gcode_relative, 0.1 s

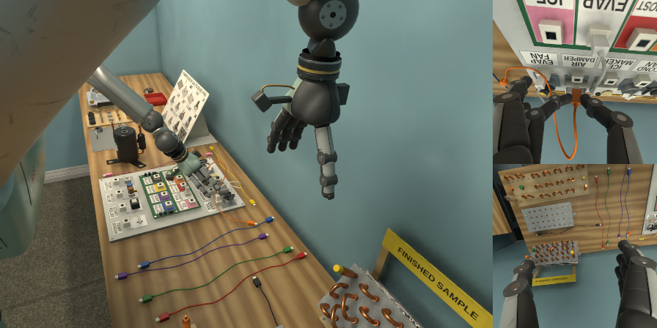R 539 -147 522, 0 0 -100, 0 100 0, 126, tips 0 -75 145, 23 74 147, 0 74 147, -23 74 147. L 538 462 89, 57 4 -82, -6 100 1, 9, tips 0 16 143, 23 -73 147, 0 -10 144, -23 -81 145. Base. Camera 262 -538 807, 34 78 -53, 92 -38 5

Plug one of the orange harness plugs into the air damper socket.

T1 G91 G1 X0.5 Y0.2 Z-0.2
T2 G91 G1 X1.1 Y0.5 Z-0.4 A0.0 B0.0 C0.0 S0.0
T2 M100 (index) 0.0 -2.4 -0.5
T2 M100 (ring) 0.0 -1.2 -1.0
